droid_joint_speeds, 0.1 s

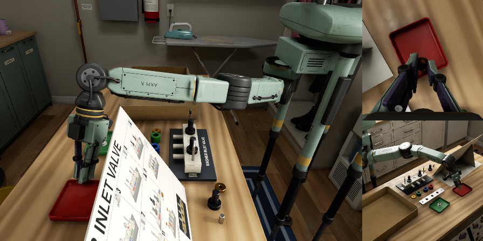R joints -51 105 95 46 95 86 120, 865 396 946, 16 35 -92, 91 -42 0, 16. Torso joints 611. Base. Camera 638 844 1383, -4 -85 -52, -100 2 4

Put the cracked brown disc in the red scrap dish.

[0.03, -0.01, 0.00, -0.07, 0.00, 0.00, 0.04, 0.92, 0.000, 0.000, 0.000, 0.00]
